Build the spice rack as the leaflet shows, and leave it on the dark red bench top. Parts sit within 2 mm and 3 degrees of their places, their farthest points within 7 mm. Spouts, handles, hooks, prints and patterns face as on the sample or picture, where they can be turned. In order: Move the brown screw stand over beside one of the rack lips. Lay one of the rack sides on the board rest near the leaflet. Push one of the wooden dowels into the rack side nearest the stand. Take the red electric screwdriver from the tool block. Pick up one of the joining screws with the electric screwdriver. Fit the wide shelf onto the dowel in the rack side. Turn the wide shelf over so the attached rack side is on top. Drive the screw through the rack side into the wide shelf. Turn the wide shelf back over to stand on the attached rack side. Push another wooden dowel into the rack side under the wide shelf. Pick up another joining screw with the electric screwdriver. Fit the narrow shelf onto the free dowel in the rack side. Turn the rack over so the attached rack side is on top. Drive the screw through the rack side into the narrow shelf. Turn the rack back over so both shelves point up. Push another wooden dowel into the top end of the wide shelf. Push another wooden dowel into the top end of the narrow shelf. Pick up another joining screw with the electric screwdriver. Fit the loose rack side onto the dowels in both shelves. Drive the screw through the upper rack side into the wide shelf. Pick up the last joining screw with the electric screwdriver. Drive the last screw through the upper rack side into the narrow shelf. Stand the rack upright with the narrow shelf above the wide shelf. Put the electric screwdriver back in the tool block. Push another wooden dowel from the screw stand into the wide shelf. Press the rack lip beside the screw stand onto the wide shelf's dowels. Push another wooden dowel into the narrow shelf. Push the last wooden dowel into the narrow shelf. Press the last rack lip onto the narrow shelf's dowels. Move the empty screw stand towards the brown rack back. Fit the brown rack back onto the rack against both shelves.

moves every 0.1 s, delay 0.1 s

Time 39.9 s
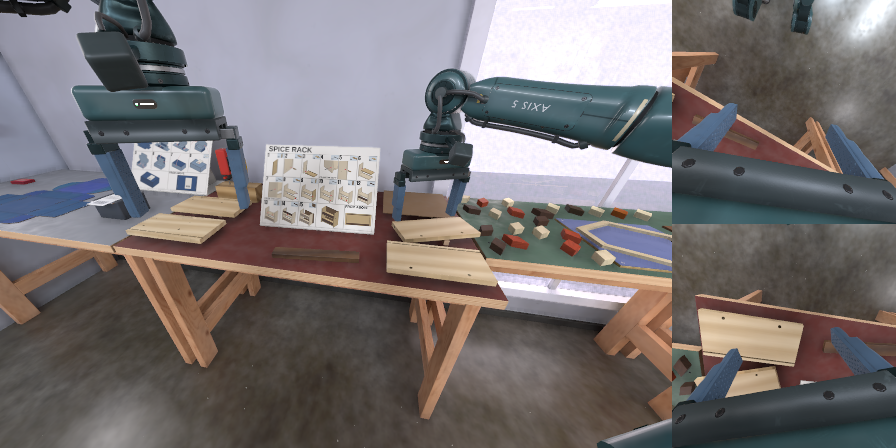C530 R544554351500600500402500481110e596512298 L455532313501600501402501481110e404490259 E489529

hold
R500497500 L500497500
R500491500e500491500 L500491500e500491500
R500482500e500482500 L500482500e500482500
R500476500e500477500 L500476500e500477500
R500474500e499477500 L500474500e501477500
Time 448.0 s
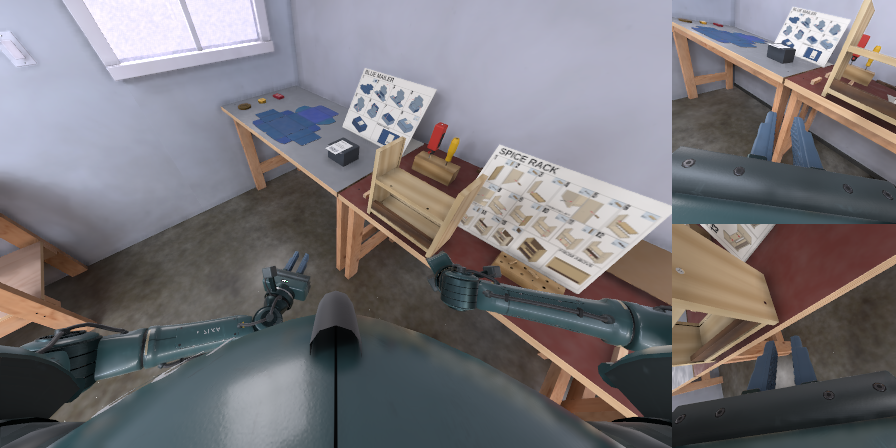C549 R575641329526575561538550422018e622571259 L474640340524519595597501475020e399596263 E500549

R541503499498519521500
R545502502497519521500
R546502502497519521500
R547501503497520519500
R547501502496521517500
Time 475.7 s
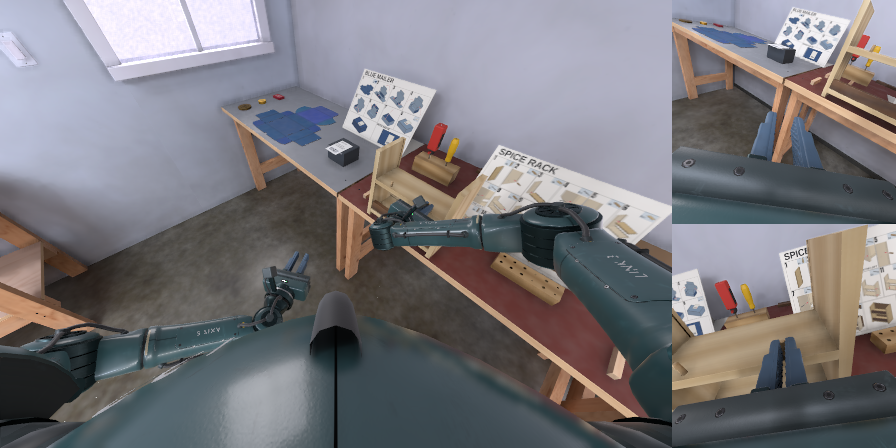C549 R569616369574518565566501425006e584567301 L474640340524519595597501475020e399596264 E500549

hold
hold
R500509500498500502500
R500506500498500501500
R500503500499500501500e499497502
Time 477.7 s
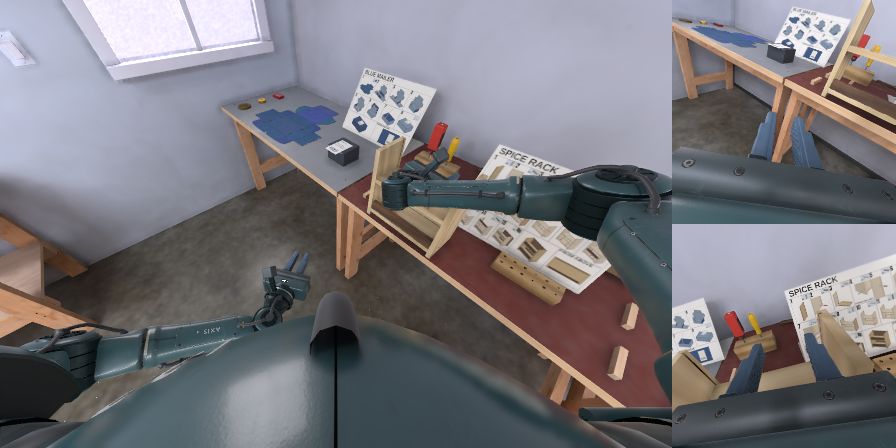C549 R576585374577520560560508420050e594550301 L474640340524519595597501475020e399596263 E500549

R540492474508516511500
R544499468510518512500
R544502465510519513500
R544502464510519514500e529492477
R544501464510519514500e528481477
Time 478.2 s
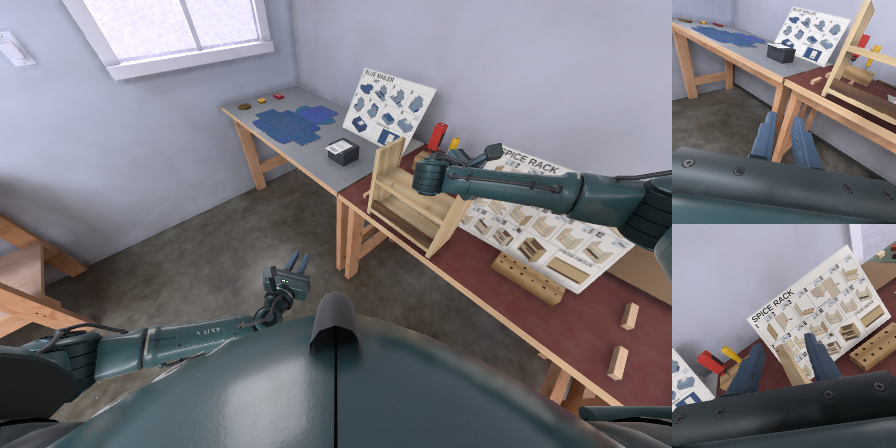C549 R595582360586529541533530410050e606550293 L474640340524519595597501475020e399596263 E500549

R543501465509518513500e528486473
R543502466509518513500e527495469
R543502466509518513500
R542502465510519514500
R542502465510519514500
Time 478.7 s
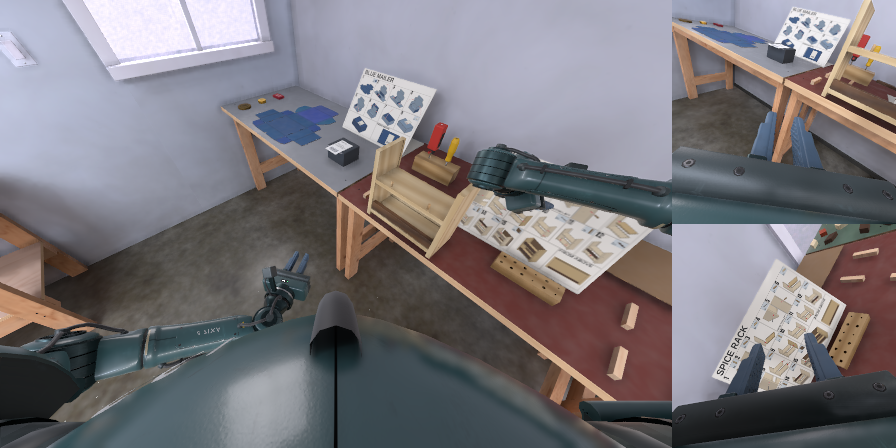C549 R619583341587546519492549413050e621544277 L474640340524519595597501475020e399596263 E500549

R541502466509518513500
R541502466509518513500
R541502467510518514500
R541501467510518514500
R541502466509519514500
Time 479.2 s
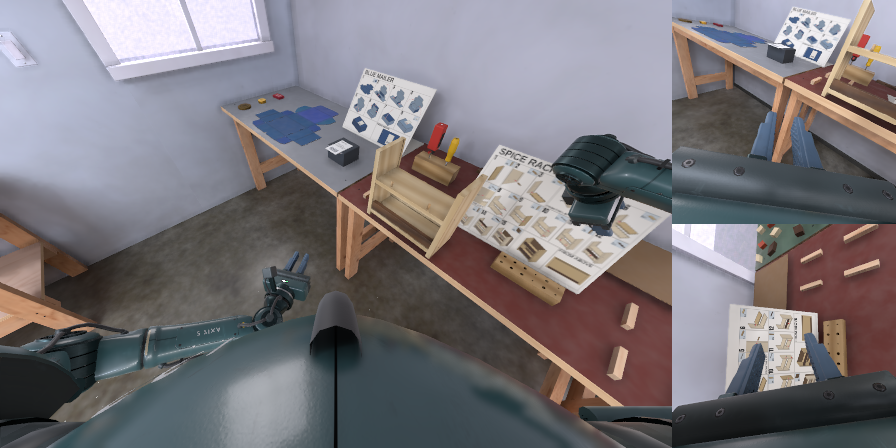C549 R643585321573568499448556436050e632541250 L474640340524519595597501475020e399596263 E500549

R540502467509518513500
R540501468510518513500
R539501468510518513500
R540501468510518514500
R540501468509518514500e500498475
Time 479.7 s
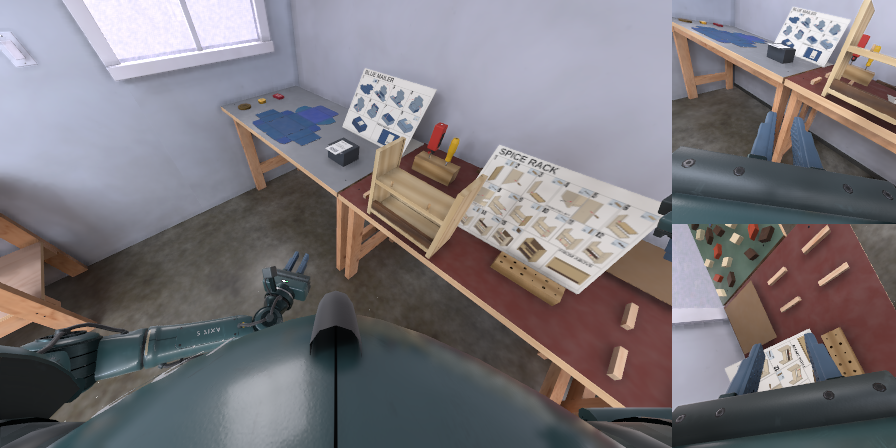C549 R663585305554584492420549466050e634538234 L474640340524519595597501475020e399596263 E500549

R539501469509518513500e500501480
R539501469510518513500e499502485
R539500470510518513500
R537500471509517512500
R528500478507513509500
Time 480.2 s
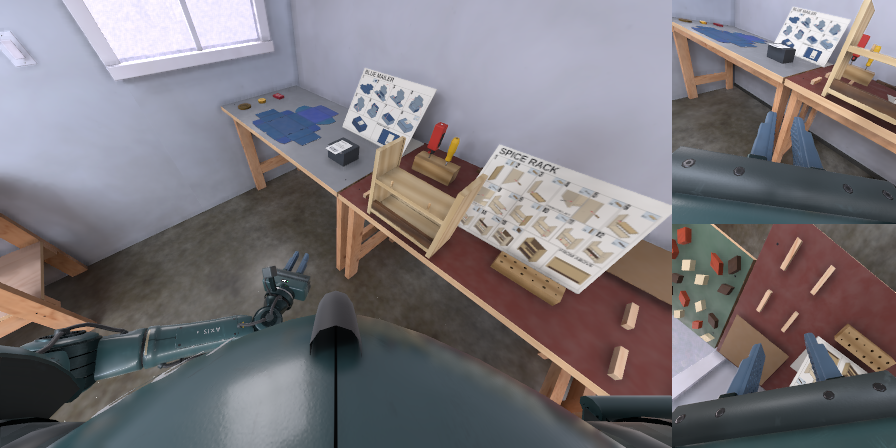C549 R686585287526597495404526507050e634537225 L474640340524519595597501475020e399596263 E500549

R519500485504509506500
R510499493502504503500
R503500498
R500500500
hold
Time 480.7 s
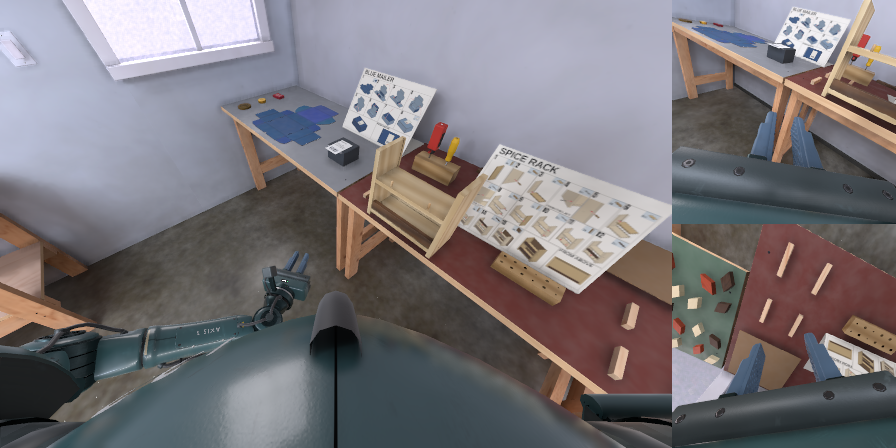C549 R693585281517599499403517519050e634537226 L474640340524519595597501475020e399596263 E500549

hold
B501498502
B503495506
B505491512
B507487517
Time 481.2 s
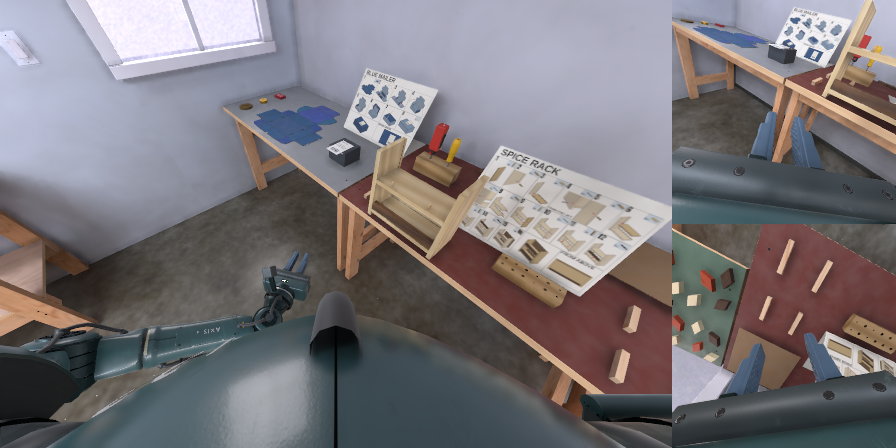C549 R693585281517598499403517519050e634537225 L474640340524519595597501475020e399596264 E500549

B508483521
B510479525
B512476529
B514474533
B515472537
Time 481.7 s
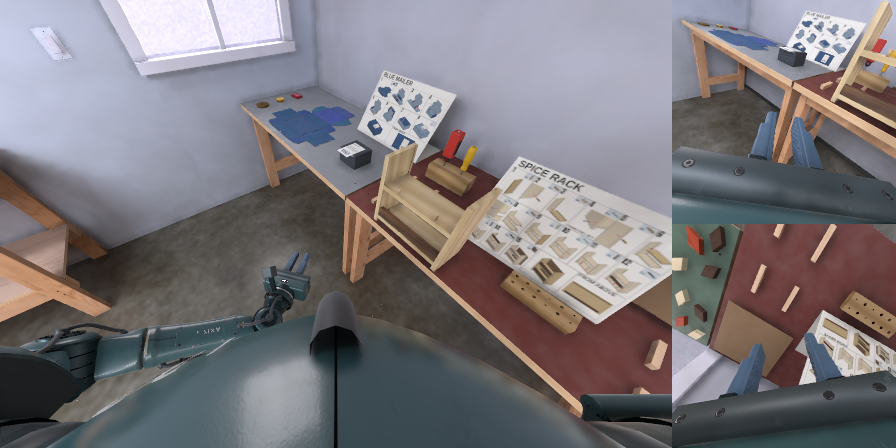C549 R693585281517598499403517519050e632537224 L474640340524519595597501475020e398596264 E500549

B516469539
B517467542
B518465544
B519464546
B520463547
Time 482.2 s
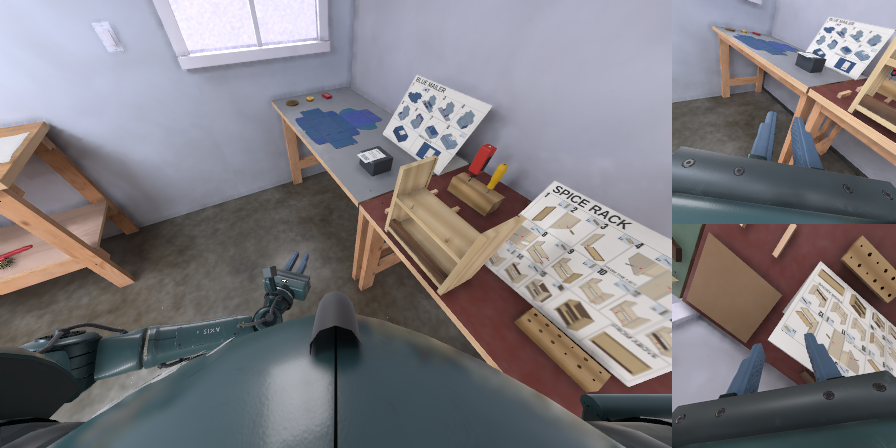C549 R693585281517598499403517518050e634537226 L474640340524519595597501475020e399596263 E500549

B520462548
B520462548
B520463547
B520463547
B519464546
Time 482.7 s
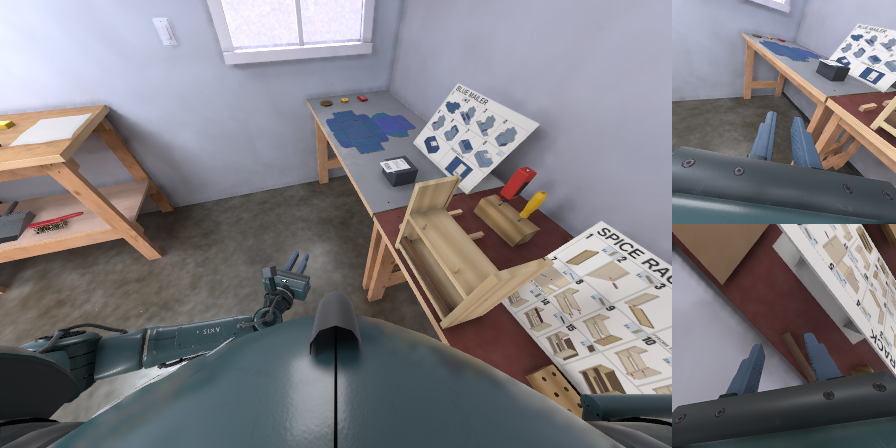C549 R693585281517598499403517519050e634537226 L474640340524519595597501475020e399596263 E500549

B518466544
B517467542
B516469539
B515471536
B514474532
